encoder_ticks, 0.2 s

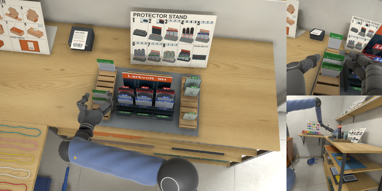R joints 118 -6 -120 89 -71 -35 -86, 969 173 1009, 90 -12 -42, -5 -99 16, 82, tips 0 -53 177, 15 52 178, -15 51 179. Torso joints 534. Base. Camera 518 -47 2200, 36 0 -93, 1 -100 0
3395,1983,677,3057,1240,1647,1064,82,0,-53,177,15,52,178,-15,51,179,534,0,0,2048

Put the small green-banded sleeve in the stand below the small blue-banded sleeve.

3393,1984,676,3059,1243,1643,1063,82,0,-53,177,15,51,179,-15,51,179,534,0,0,2048
